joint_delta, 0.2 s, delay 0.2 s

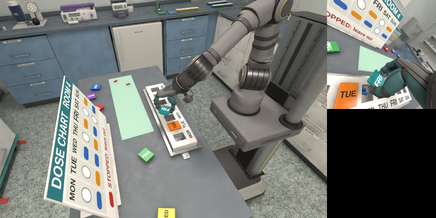R joints -59 -3 -46 123 -48 44 82, 456 9 85, 2 -1 -100, 79 -62 2, 34, tips 14 13 105, 17 61 105, 3 60 105. Torso joints 496. Base. Camera 607 486 536, -22 -71 -67, -95 31 -2

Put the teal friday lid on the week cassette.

R526553491463540592618485t500521495i500489497m501491498 B500500500
